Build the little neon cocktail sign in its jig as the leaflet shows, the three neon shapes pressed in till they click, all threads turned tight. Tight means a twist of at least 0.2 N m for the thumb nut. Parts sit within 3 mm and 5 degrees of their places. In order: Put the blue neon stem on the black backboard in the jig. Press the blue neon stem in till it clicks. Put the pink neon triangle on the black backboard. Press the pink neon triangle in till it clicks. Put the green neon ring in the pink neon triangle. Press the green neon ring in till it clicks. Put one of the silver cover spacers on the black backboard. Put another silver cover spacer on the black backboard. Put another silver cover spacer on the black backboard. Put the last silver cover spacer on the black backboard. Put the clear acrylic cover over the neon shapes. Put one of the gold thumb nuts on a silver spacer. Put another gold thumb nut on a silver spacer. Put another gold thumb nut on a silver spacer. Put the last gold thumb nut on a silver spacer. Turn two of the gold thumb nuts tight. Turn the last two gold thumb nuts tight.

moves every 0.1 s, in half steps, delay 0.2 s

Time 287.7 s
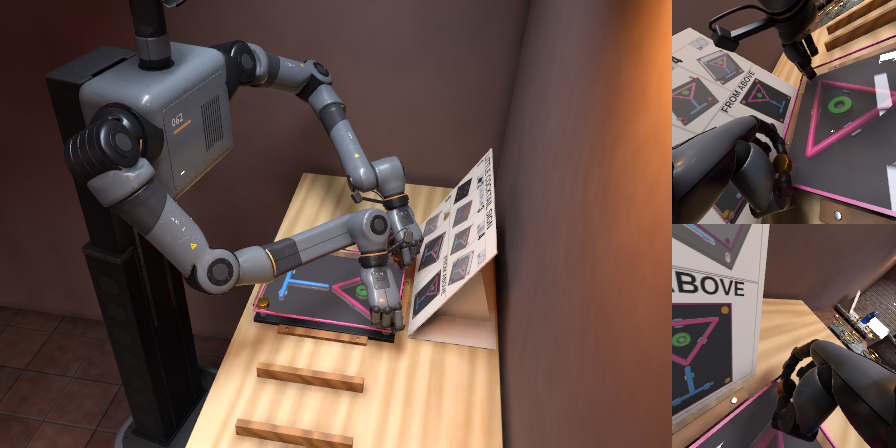C536 R528743487500600500520500402009t518529607i526565609m506544567r487540559e439693475 L541742542500600500453500588010t517472607i525436608m506456568r487460560e484665635

Rt500498500i500502500 Lt500503500i500497500
Rt499497500i500503499 Lt500504500i500496500
Rt499497500i500503499 L502500500i500496500
R502500500500492500500t500498500i500501500m500500502r500500502 L500500500500494500500
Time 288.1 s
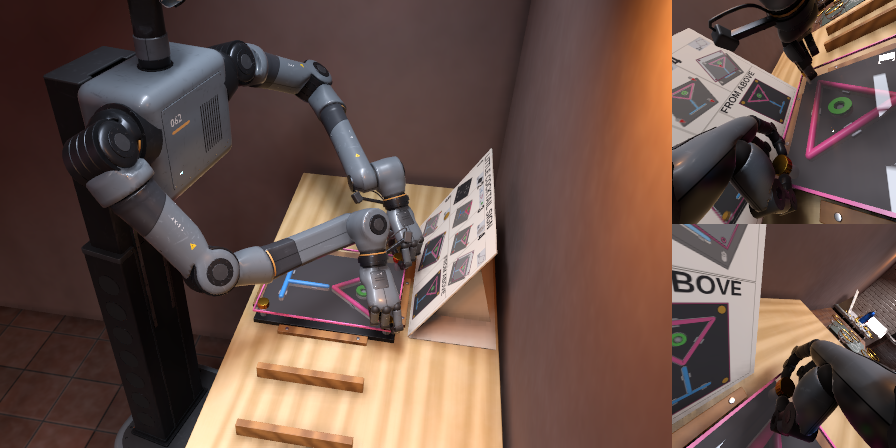C536 R527743487500600500520500402012t518527607i526567609m506544568r487541559e440693475 L541742542500600500453500588014t516475607i526434608m506456569r487460561e484665634

R500500500500460500500m500500504r500500505 L498500500500464500500i500498501
R498500498500426500500t500499500i500500501m500500505r500500505 L498500500500428500500t500499500
R498500496500406500500t500499500m500500505r500500505e454502404 L496500500502404500500t501499501i500500501m500500506r500500506
R498500496502394500500 L496500500502392498500t501496500i500503500m500500504r500500504
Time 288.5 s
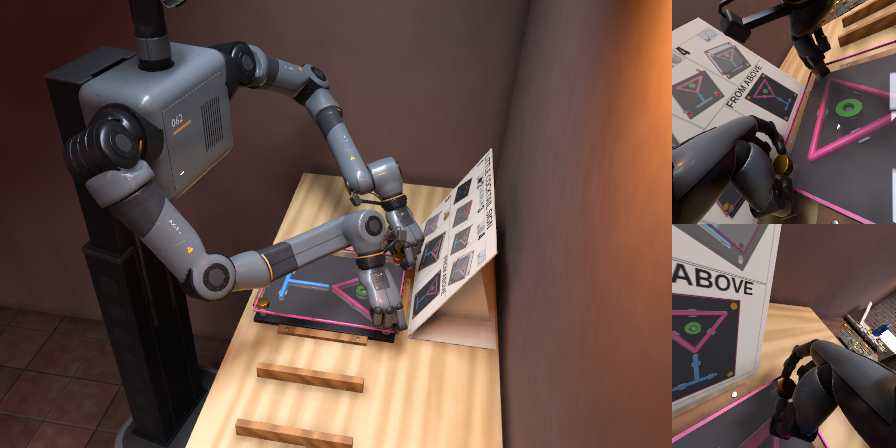C536 R528743487500600500539500408015t517524607i526569609m506544570r487540563e438694472 L541742542500600500438500578018t516478607i526431608m506456569r487460561e482668634

R500502494502388500500 L498500498502388498500t501500501i500499501m500500505r500500505
R502502496502388500500e468460399 L498500498502388498500e471580411
R502502498502388500500 L498500500502386498500
R502502498502388500500 L498500500502386500500t500499500i500501500
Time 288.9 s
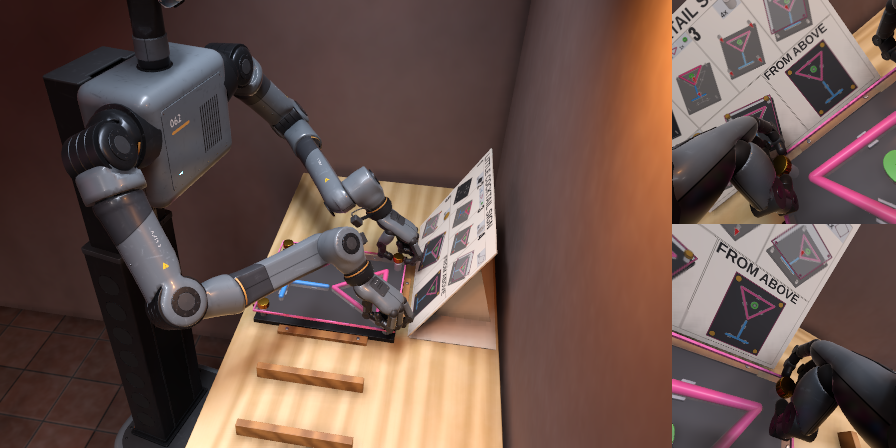C536 R528743486500600500592500462016t517523607i526569609m506544574r487540566e428692451 L540742543499600499401499512016t517476607i526432609m506456574r487460566e469688625

R500502500502394500500t500505500i499496500 L496500498502394500500t500495500i500505500e502538386
R500504498502404502500 L496500498504406500500
R502502496502418502500i500498500 L498500500504418500500t500496500i500505500
R502502496502450500500i500502501 L498500500502448500500i500499500
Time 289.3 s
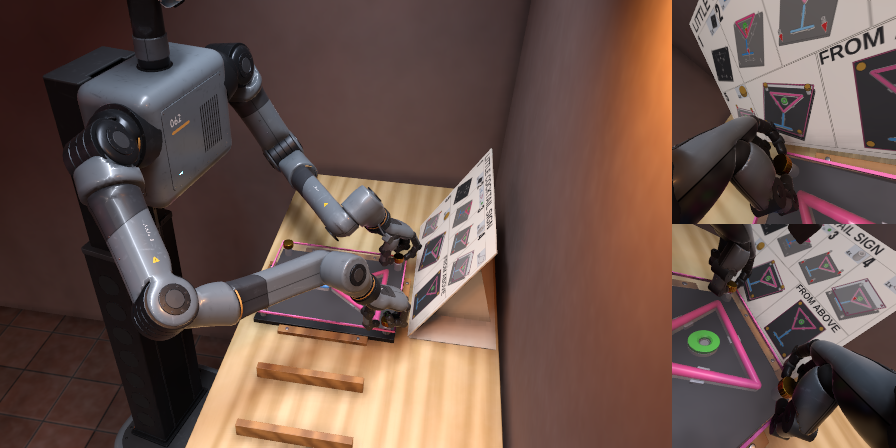C536 R528742487500600499588500547012t517527607i526567608m506544574r487540566e432674432 L540742543500600499428499431012t517473608i526434609m506456575r487460567e466701598

R500502498502488500500 L498500498502486500500t500500499i500502499
R496502498500530502500t500497500i500500501 L498500500502530500500t501495497i499507497m500500497r500500497
R498502500500564502500t500502499i499494499m500500499r500500499 L502500500500566500500
R498502502500584500500t501507497i499489496m500500497r500500497 L502500500498586500500t501497498m500500497r500500497e500482596
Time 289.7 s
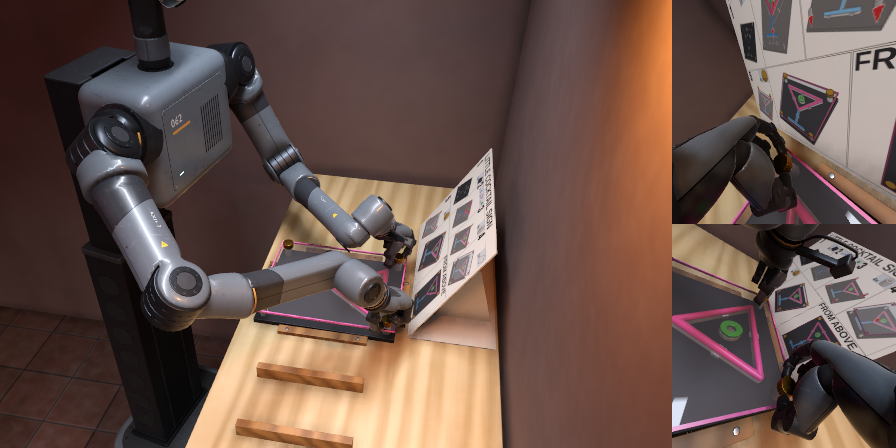C536 R528742486500600500578500562011t517529607i526568609m506544574r487540566e435668430 L539742543500600500442500419011t517473608i526434609m506456575r487460567e467702591

R500502500498600500500t501512496i499487494 L502500498498598500500t501495498m500500497r500500497
R500500496498612500500m500500497r500500497e481578571 L502500498500608500500t501494498i499507497m500500497r500500497e506452614
R500500494498616498500t502511496i499488495m500500497r500500497 L504500498500612500500t501493498i500508497m500500497r500500497
R500500494498614498500m500500497 L504500498498614502500t501492497i499508496m500500497r500500497
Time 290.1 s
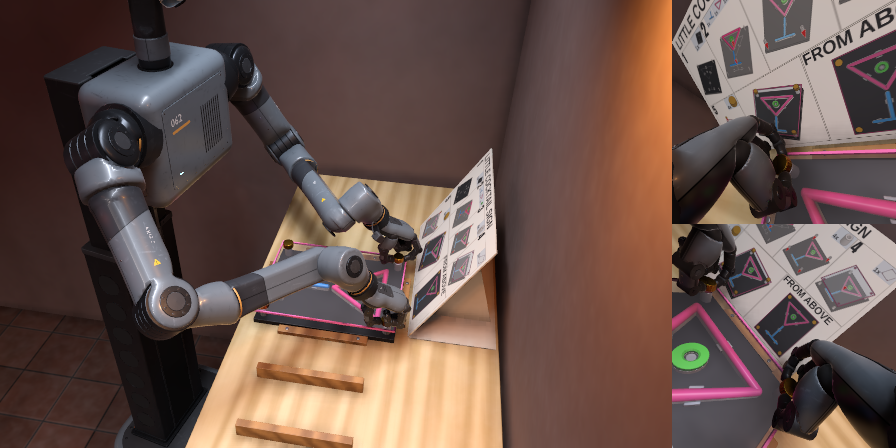C536 R528743487499600501600501503007t517530606i526564608m506544572r487540564e428682437 L540742543500600500404500471010t517472607i525437608m506456571r487460563e466698609

R500500492498614498500m500500497r500500497e532536597 L504500498498614502500t501491497i499508496m500500497e537414585
R500500492498612500500t502509496i499489495m500500497e544518598 L504502498498610502500t501492497m500500497r500499497
R498500494498604500500t501508497i499490496m500500497r500501497e548504596 L504500498496602502500m500500497
R496500494498592500500t501506498i500492497 L506500498496592502500t500494498i499506498
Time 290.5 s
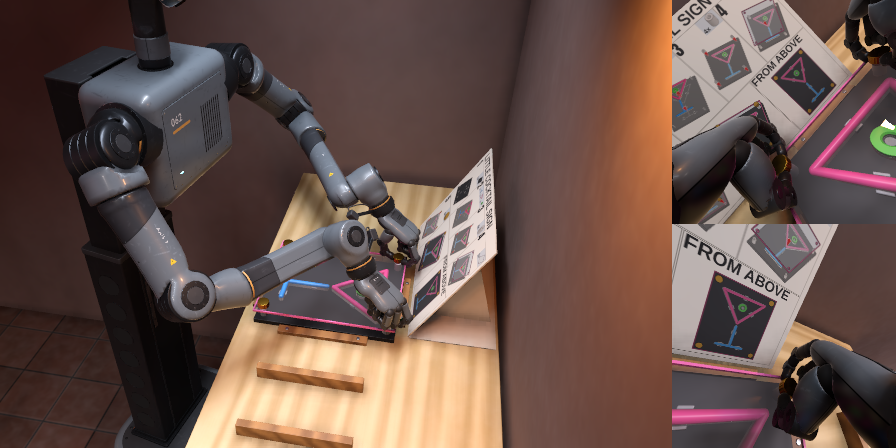C536 R528743488500600501569501428006t517531607i526564608m506544568r487540560e431693456 L540742543500600501414499552009t518472607i525437608m506456567r487460559e472683629

R494500494498560500500t500502499i500497499m500500501r500500501 L506500500498558500500t500498499i500502499m500500501r500500501
R494500496498522500500t500500499i500500499 L506500500498518500500t499500500i500499500r500501502
R494500496498474500500t499499500i500501500 L502500500500472500500t499501500i500499500
R496500496500432500500t499499500i500501499 L502500498500432500500t499502500i500499500
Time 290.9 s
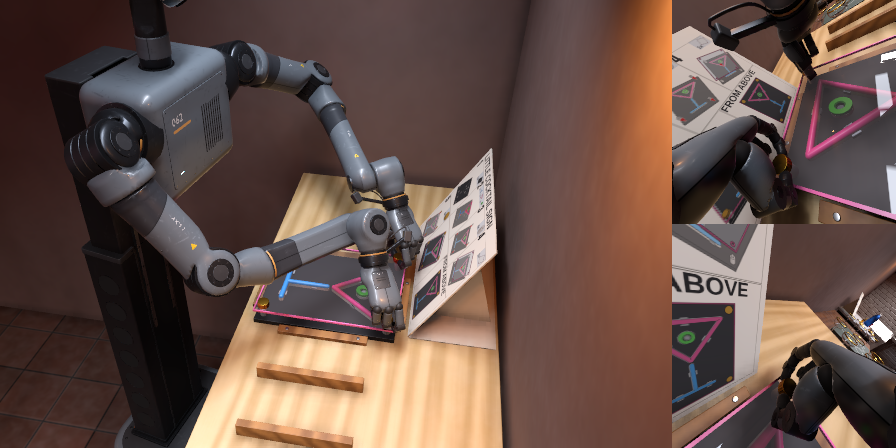C536 R528743488500600500522500402008t518530607i526565609m506544567r487541559e440693473 L541742542500600500453500588009t519472607i525437608m506456565r487459558e484665634

R496500494500410500500t499498500i500502500e454504408 L500500498500408500500t499503500i500498500
R498502496500396500500t499496501i500503500 L498500498500396498500t500504500i500497500
R500502498502388500500t500496501i500503500 L498500498502388498500i500497500
R502502498502386500500t500498500e468460397 L500498500502384498500t500501500e466586413
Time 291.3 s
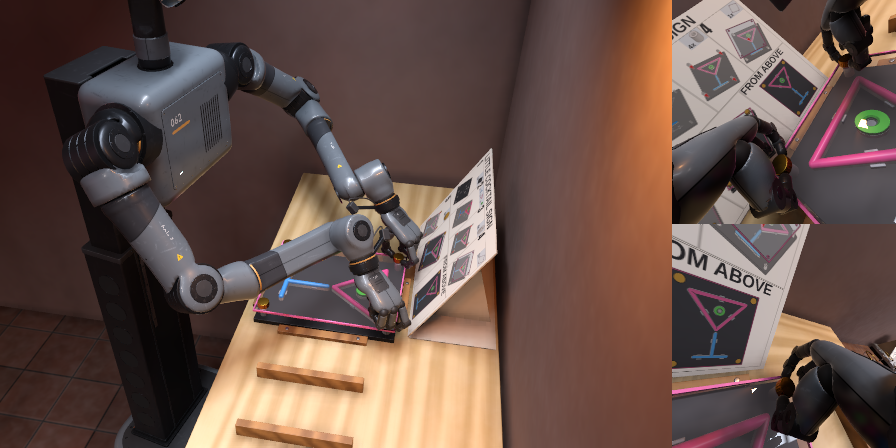C536 R527742487500600499565499424012t517527607i526568609m506544568r487541560e434694463 L541742543499600500416499555013t517475607i526435608m506456566r487460559e476676633

R502502498502386500500 L498498500502384498500i500498500m500500502r500500501
R502502500502386500500 L498500500502386500500i500499501m500500505r500500504
R502502500502392500500t500504500i500496500m500500507r500500507 L498500500502392500500t500496500i500503501m500500508r500500507e499544386
R500502498502404502500 L498498498504404500500t500496501
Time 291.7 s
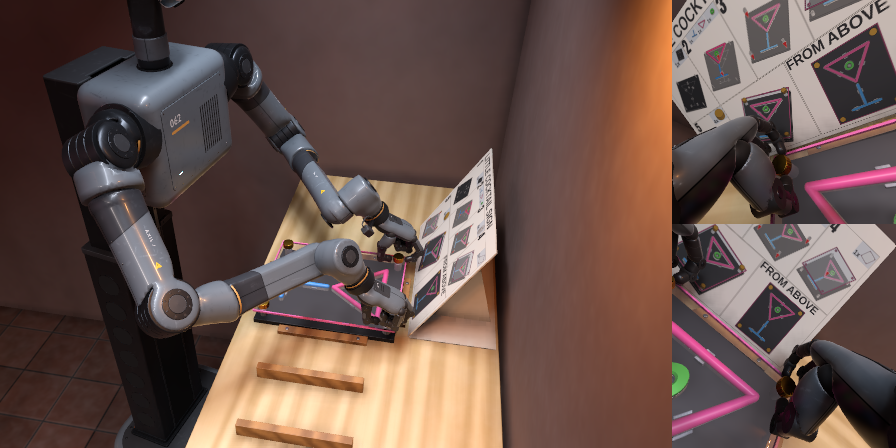C536 R528743486500600499600500498015t517525607i526570608m506544568r487541560e427686442 L540742543500600499403499474017t517477607i526432608m506456567r487460560e467694616

R500502496502414502500i500496501m500500506 L498498498504414500500t500496501i500504501
R502502496502442500500i500502501 L498500498502442500500t500497500i500500501
R500502496502476500500t500499501i500502501 L498500498502474500500t500501500i500501500
R498502498502516502500t500500499i500497499m500500499r500500499 L498500500502516500500t501496498i500506497m500500499r500500499
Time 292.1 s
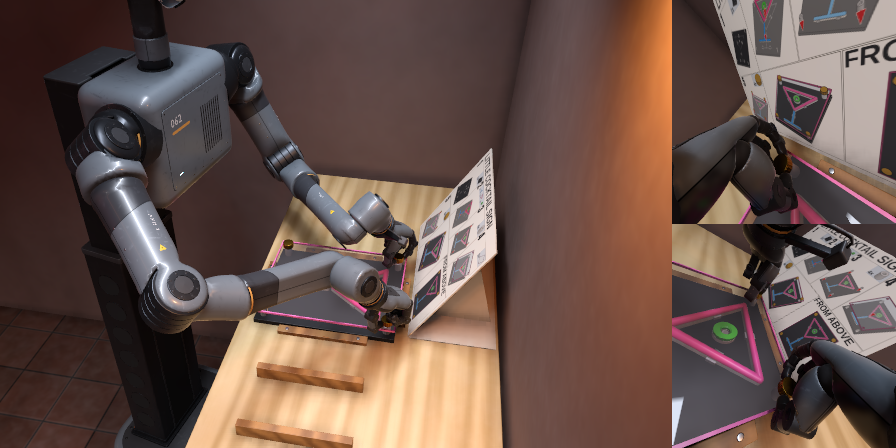C536 R529742486500600499579501561010t518529607i526566608m506544574r487541567e434670431 L540742543500600499440499420012t517473608i526435609m506456575r487460566e467701594

R498502500500554502500t500505498i499491497m500500497r500500497 L500500500500554500500t501491496i499511495m500500497r500500497e500492560
R498502502500576500500t501511495i499486494 L502500500500576500500t501488495i499513493
R498500500500592498500t501510496i499488495m500500497r500500497 L502500500500590500500i499511494m500500497r500500497
R498500498500606498500t502511496i499488496m500500497r500500497 L502500500498604500500t502488496i499512495m500500497r500500497e502460612
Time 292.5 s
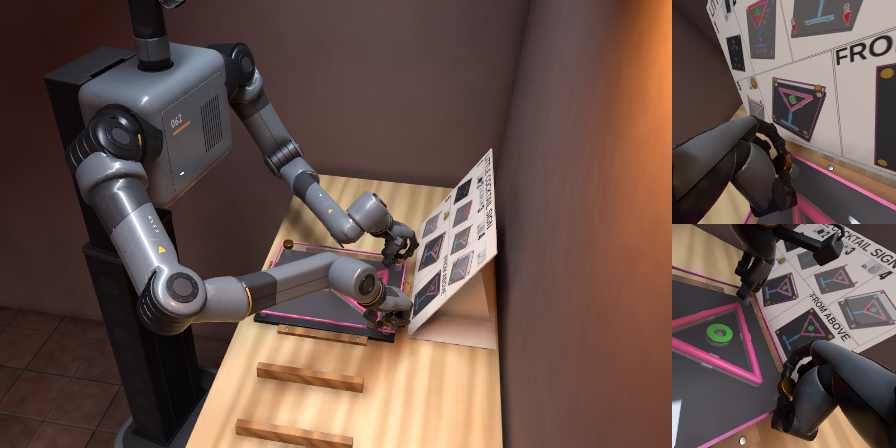C536 R528743487499600500593501537007t517530606i526564607m506544572r487541564e431675432 L540742543500600500420500439009t517472607i525437608m506456572r487460564e467700601

R498498496498612498500m500500497r500500497e493570576 L502498500498610500500i499511496m500500497
R500498498498614500500i499488495m500500497r500500497 L504498500498612500500i499510496m500500497r500500497
R500500498498614500500i499489495m500500497r500500497 L504500500498612500500t502490496i499509496m500500497r500500497
R498500496498614500500t502508496i499490495m500500497e540528603 L504502498496612502500t502491497i500508497m500500497e545406574
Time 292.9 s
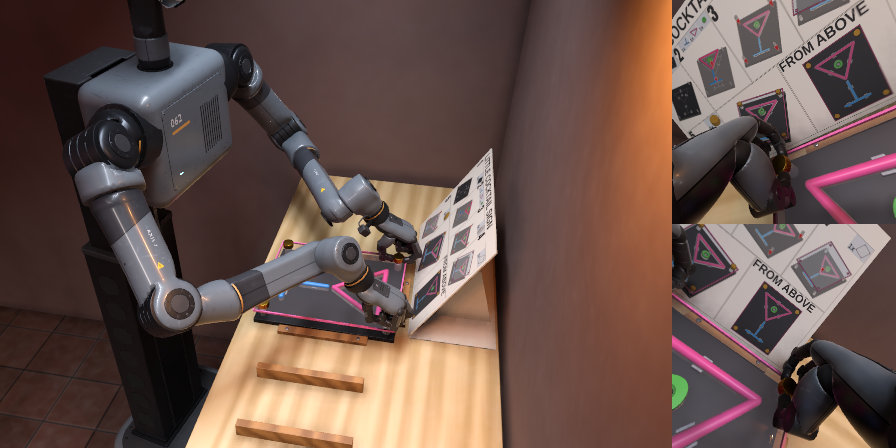C536 R528743487500600501595500470006t517531607i526564608m506544569r487541561e428687443 L540742543500600501400500504008t517471607i525438608m506456569r487460561e468693618

R498498496498606500500t502507497i499491496m500500497r500501497 L506502498496606502500t502493497i500507497m500500497r500499498
R498498498498598500500i500492497m500500497 L506502498498598502500t502493498i500506498m500500497r500499498
R498498500498574500500t501504498i500496498m500500499r500500499 L506500500498572500500t500496499i500503499m500500499r500500499
R498498498498538502500t500501500i500499500m500500502r500499502 L506500500498536500500t499500500i500501500m500500502r500501501
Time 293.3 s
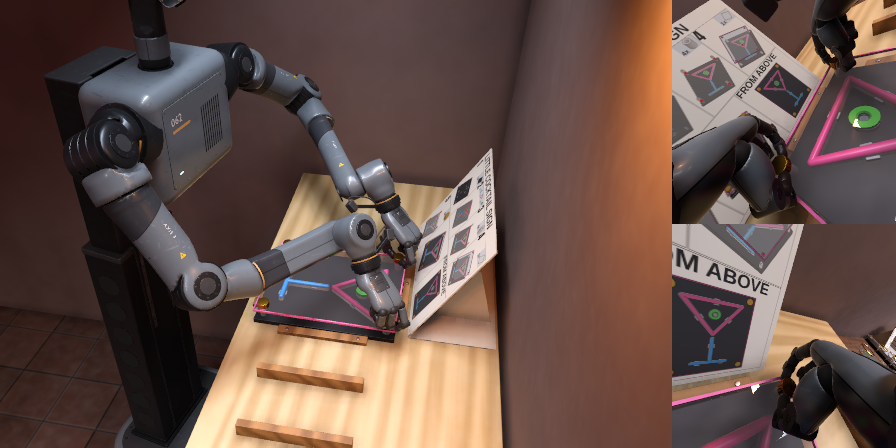C536 R528743487500600501545500410007t517530607i526564608m506544566r487541558e435694464 L540742542500600501433499574009t518472607i525438608m506456565r487459558e477675633

R496498498500492502500t500499500i500501500r500499502 L504502500500490502500t498501500i500499500
R498500498500446500500t500499500i500501500e474506441 L502502498500446502500t498502500
R498500496500418500500t499498499i500502499 L500502498500418500500t499502500i500498500
R498502496500402500500t499498500i500502499 L500500498500400498500t500503500i500498500
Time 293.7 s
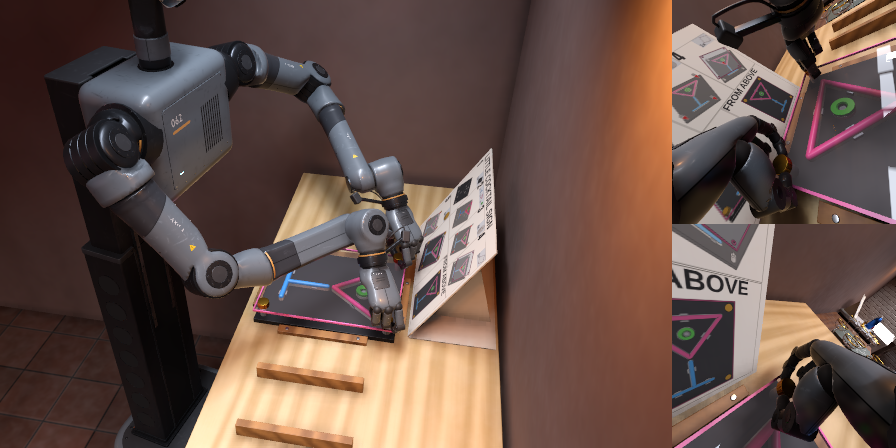C536 R528743487500600500531500405010t518529608i526566609m506544567r487541559e439693473 L541742542500600500444499583011t517473607i526436608m506456567r487460559e483666635

R500502496502390500500t499496501i500503499e454480394 L500500500502390498500t501504500i501496500
R500502498502386500500t500498500 L500500502502384498500
R502502500502386500500t500498500i500501500 L500500500502384498500t500501500e474578405
R502502500502386500500 L498500500502386498500t500499500i500498500
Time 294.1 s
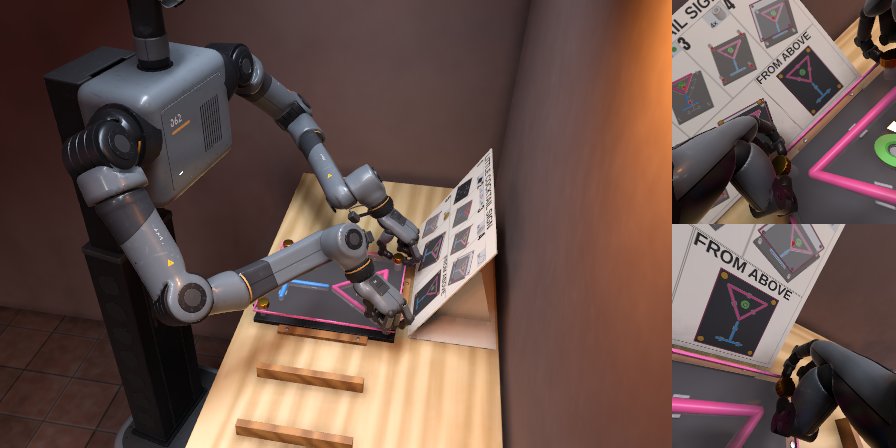C536 R528743486500600499591500459014t517525607i526569608m506544567r487541559e429690448 L540742543499600500401499514017t517478607i526433608m506456567r487460559e469689624

R502502498502388500500t500502501i500498501m500500508r500500508e513420421 L498498500502388500500t501498500i500502501m500501508r500500508
R500502498504398500500t500504501i499496501 L498498498502398500500t501495500i500504501
R500502496504410502500r500500506 L498498496504410500500
R502502496502430500500i500501501 L498500498504428500500t500496500i500504500m500499502e511510420
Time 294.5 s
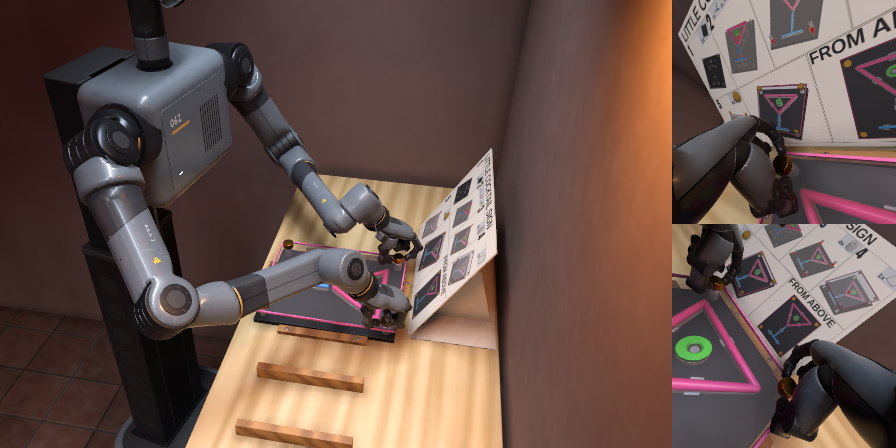C536 R528743487500600499596501529013t517526607i526568608m506544571r487540563e429680435 L540742543500600499416499446015t517477607i526433609m506457571r487460563e466698607

R500502496502462500500t500499500 L498500500502458500500i500499500
R498502498500498500500t500500499i500496499m500500499r500500499 L498500500502498500500t500501501i500501500
R496502500500538502500t500505497i499490496m500500497r500500497 L500500500500540500500t501498499i500504498m500500499r500500499
R496502500500568502500t501511495i499486494 L502500500500568500500t501493497i499510495m500500497r500500497
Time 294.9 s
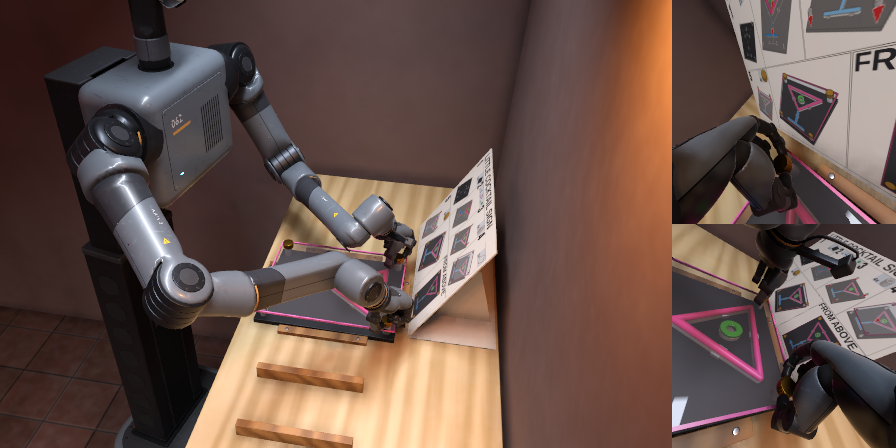C536 R529742486500600500577500564011t518529607i526568609m506544575r487540567e437666430 L540742543500600500444500417011t517473607i526434609m506456575r487460567e467701591

R498502500500586500500m500500497r500500497 L500500500500584500500t501488495i499514493e498478594
R498500498500600498500t503511496i499488495m500500497r500500497 L502500500498600500500i499512494m500500497r500500497
R498500498498610498500m500500497r500500497 L502500500498608500500t501488496i499512495m500500497r500500497
R498500498498614498500m500500497r500500497e503566584 L502500500498612500500i499511496m500500497r500500497e512438608
